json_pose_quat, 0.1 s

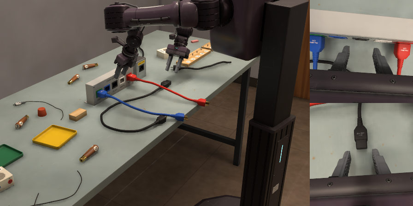R 509 -83 72, -12 56 -82, 98 20 0, 42. L 576 197 111, 42 9 -90, 21 -98 0, 46. Base. Camera -762 1279 834, 64 -62 -45, -70 -71 0
{"right": {"position": [0.509, -0.083, 0.072], "rotation": [0.235, -0.602, -0.739, -0.189], "gripper": 0.042}, "left": {"position": [0.576, 0.197, 0.111], "rotation": [0.024, -0.970, -0.102, -0.221], "gripper": 0.046}, "base": [0.000, 0.000, 0.000]}

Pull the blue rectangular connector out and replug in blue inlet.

{"right": {"position": [0.509, -0.083, 0.073]}, "left": {"position": [0.567, 0.247, 0.113], "rotation": [0.025, -0.970, -0.102, -0.220]}}
